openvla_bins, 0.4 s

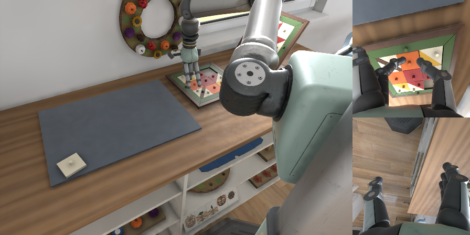R 607 -157 802, -3 75 66, -74 -46 49, 126, tips 0 -75 145, 23 74 147, 0 74 147, -23 74 147. L 53 -197 1079, -2 74 67, -26 -65 71, 22, tips 0 21 145, 23 -98 133, 0 -19 147, -23 -102 129. Base. Camera 646, 3 -74 -67

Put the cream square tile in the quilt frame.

128 128 128 128 128 128 255 128 128 128 128 128 128 128 128 128 128 128 128 70 173 75 130 133 133 45 128 128 128 128 128 128 128 128 128 128 128 128 128 128 128
